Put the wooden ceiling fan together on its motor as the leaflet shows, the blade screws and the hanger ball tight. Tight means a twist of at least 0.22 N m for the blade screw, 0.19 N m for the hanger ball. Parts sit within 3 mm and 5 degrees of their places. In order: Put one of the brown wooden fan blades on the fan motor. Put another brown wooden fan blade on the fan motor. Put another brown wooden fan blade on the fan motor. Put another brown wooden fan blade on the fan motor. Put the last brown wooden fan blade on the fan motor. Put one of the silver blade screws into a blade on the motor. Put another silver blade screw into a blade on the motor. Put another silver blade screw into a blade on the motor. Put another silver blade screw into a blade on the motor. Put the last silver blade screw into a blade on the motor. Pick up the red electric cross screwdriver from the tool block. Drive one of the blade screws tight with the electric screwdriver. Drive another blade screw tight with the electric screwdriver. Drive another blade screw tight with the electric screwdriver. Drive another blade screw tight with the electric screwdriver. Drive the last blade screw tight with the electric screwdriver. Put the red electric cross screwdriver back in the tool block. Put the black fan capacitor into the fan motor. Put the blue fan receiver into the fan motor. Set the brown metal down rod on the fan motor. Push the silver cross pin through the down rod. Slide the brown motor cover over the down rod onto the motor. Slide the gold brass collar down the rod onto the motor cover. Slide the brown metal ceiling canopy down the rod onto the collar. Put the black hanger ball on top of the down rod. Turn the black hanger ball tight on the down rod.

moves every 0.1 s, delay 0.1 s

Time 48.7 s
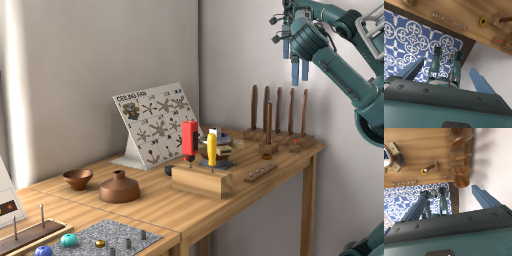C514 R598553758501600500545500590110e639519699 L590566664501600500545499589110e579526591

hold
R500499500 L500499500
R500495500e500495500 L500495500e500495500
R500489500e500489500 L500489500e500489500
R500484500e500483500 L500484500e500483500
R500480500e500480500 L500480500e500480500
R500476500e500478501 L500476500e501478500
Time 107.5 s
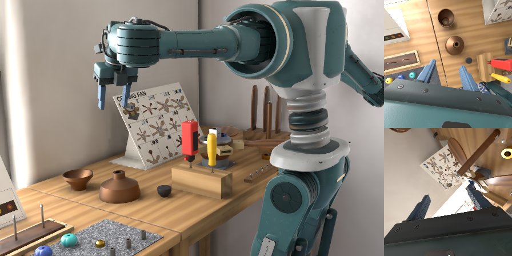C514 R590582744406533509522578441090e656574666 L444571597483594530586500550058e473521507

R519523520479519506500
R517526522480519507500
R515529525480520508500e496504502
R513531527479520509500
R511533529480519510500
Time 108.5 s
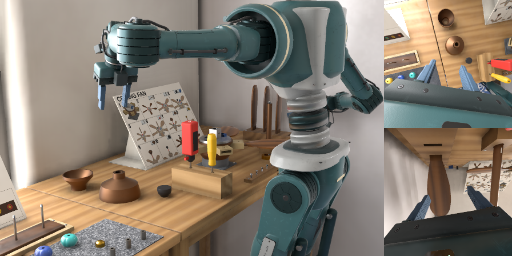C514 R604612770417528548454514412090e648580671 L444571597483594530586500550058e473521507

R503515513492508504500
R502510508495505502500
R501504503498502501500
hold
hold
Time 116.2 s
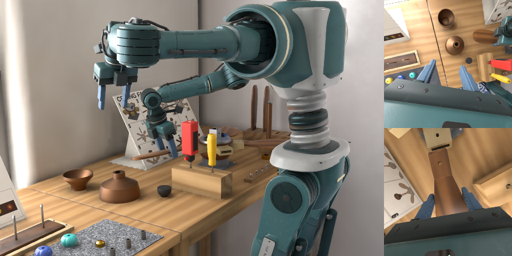C514 R479629669525595518561499421064e536559675 L444571597483594530586500550058e473521507

R506503502
R506500505
R506500504
R504500503
hold
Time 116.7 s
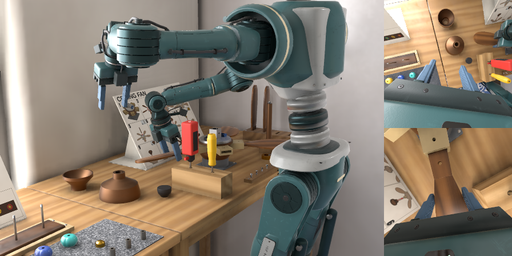C514 R482631670525595518561499421064e539562678 L444571597483594530586500550058e473521507

hold
hold
R508499506
R515499511
R516500513
R513500509
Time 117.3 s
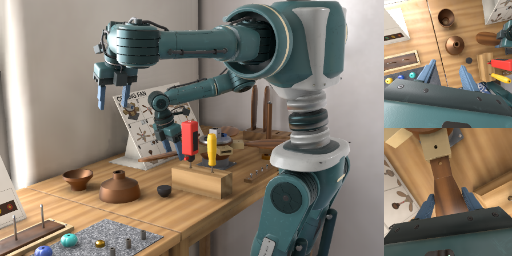C514 R485631672525595518561499421064e543563683 L444571597483594530586499550058e473521507

R510500507
R507500505
R504500503
R502500501
hold
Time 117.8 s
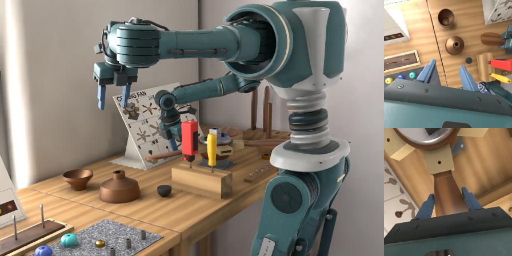C514 R490631676524595518561499421064e547564688 L444571597483594530586500550058e473521507

hold
R502500501500500499518
hold
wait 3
R500500500
R499497500
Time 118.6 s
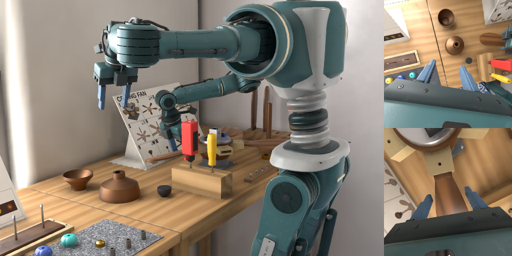C514 R490631676525595518561499421082e547564688 L444571597483594530586500550058e473521507

R495483497e495490502
R492468494499499501500e493485505
R496460495495494501500e500485513
R505460500489489501500
R513462504484483501500
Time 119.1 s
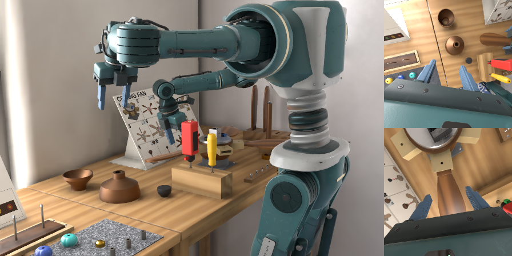C514 R488622674524596517563498422082e546559691 L444571597483594530586500550058e473521507

R518464506482479502500
R523464508481477504500e530485535
R526463509482476506500e534480536
R529464509485475508500e537478533
R531464510488473509500e541476531
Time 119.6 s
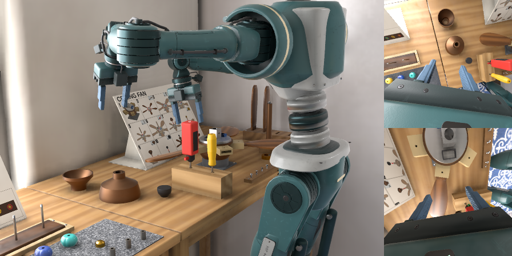C514 R498600678516599493588483456082e560552708 L444571597483594530586499550058e473521507

R532465511490473511500
R532467512493473512500
R532469513496473513500
R531471514498473513500
R529475515501473513500
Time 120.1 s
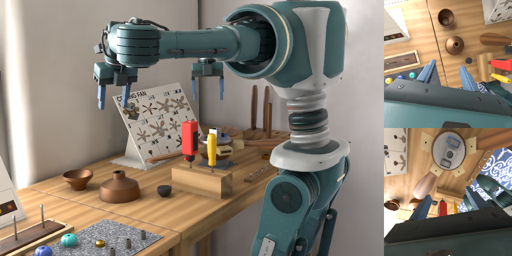C514 R515581685501598483600500506082e583543721 L444571597483594530586499550058e473521507

R526478517504473513500
R523481519506473513500
R520484520507473512500
R516488521509473511500
R511492523511473511500
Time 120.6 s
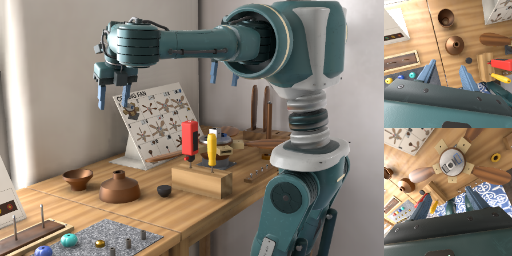C514 R528570694484598486581521554082e606537724 L444571597483594530586499550058e473521507

R506496525512474509500
R502499526513475508500
R497503527514476506500
R494506527514478505500
R492507523512481504500
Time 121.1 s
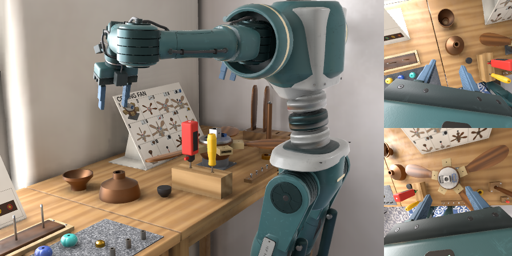C514 R531568708472596497543515589082e618533723 L444571597483594530586500550058e473521507

R493506519510484503500
R494505515508488502500
R495504511506491501500
R497502506
hold
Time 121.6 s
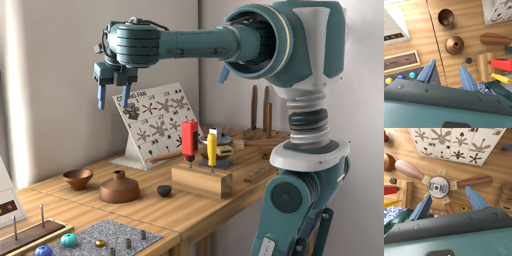C514 R527571717467594505517501599082e619534723 L444571597483594530586500550058e473521507

hold
hold
B501498500
B503492500
B506484500
B509476500
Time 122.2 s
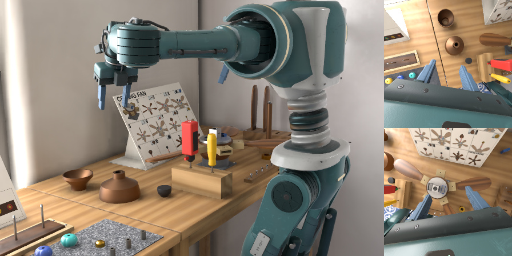C514 R527571718466594505516500599082e619534724 L444571597483594530586499550058e473521509

B512471499
B512470499
B511472500
B509476500
B507483500
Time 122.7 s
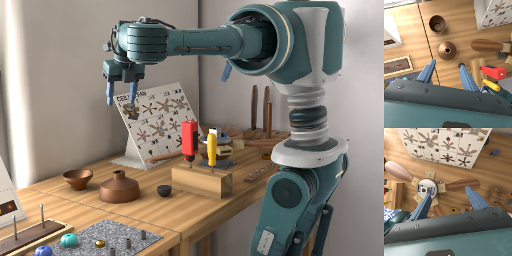C514 R530571734466594505516501599082e622534739 L448571613483594530587500550058e476521524

B503492500
hold
hold
hold
hold
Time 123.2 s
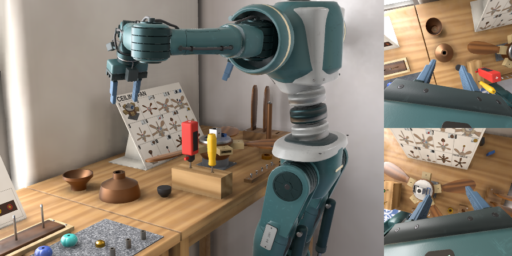C514 R532571739466594505516501599082e624534744 L449571618483594530587500550058e478521529

hold
hold
L494507503501496501540
L487515508502491503540
L480524513503486505540
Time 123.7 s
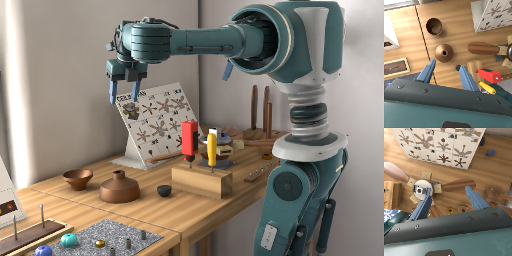C514 R532571739466594505516500599082e624534744 L448572618482594530585500552059e477521529

L474530515503483507540
L471534517504480508533
L469536518504479508500
L468537518505478508500
L467537518505478509500
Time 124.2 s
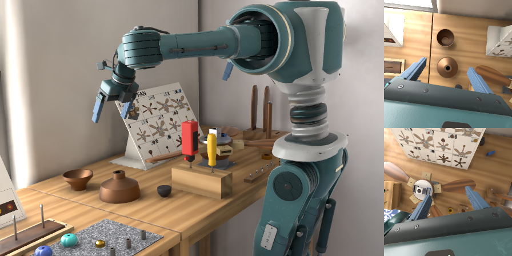C514 R532571739466594505516500599082e624534744 L434588626463589526565505576104e471527539

L468537518505478509500e489519536
L469537518504477508500e490519542
L469536518504477508500
L470536517504478509500
L472532515504480508500
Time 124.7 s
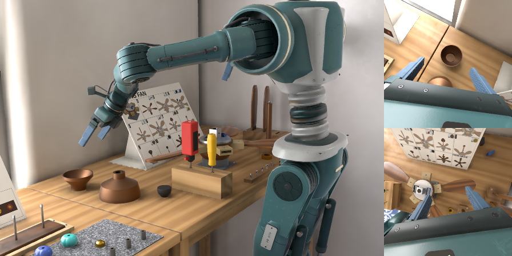C514 R532571739466594505516500599082e623534744 L418608636442581513528505596110e465537560

L475529513504482507500
L479525511504485506500
L483520509503488505500
L487514507502491504500
L492509505501494503500
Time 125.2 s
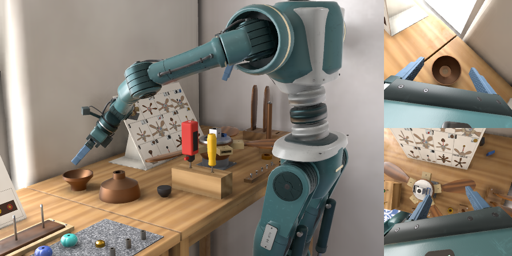C514 R532571739466594505516500599082e623534744 L405623642432573498497500600110e468550580

L496505502
L498502500500499501500
hold
hold
L501511499
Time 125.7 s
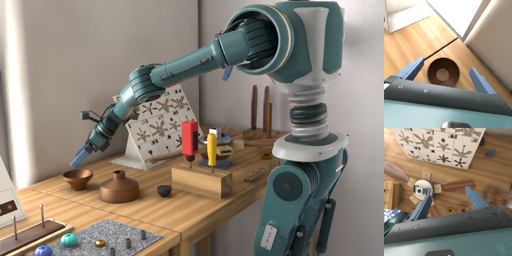C514 R532571739466594505516500599082e623534744 L403626643430571494491499600110e469553585

L501521497
L501525498
L500523499
L500520500e507508511
L500515500
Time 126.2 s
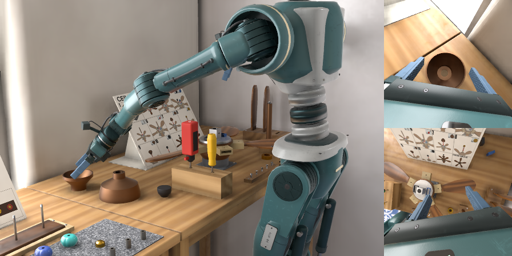C514 R532571739466594505516500599082e623534744 L403636643430571495491499600110e472558589

L500508500
hold
hold
hold
L500500500500499499460
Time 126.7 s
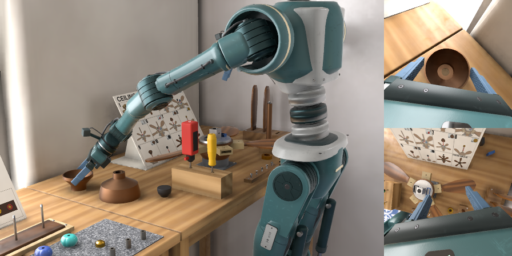C514 R532571739466594505516500599082e624534744 L403640643430571495491499600110e474560591

L500500500500499499460
L500500501501500500460
hold
hold
L500500500499500500460
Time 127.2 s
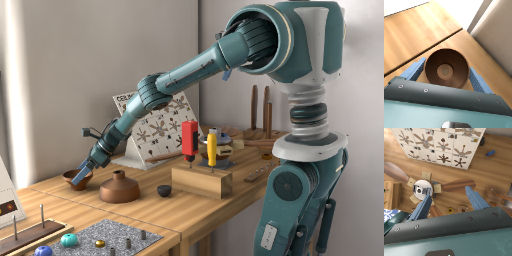C514 R532571739466594505516500599082e624534744 L403640643430572495490498600098e474560591

L500500500500500500490
L500500500500500500490
L500491499500500500490
L500474500
L504460499500502503500
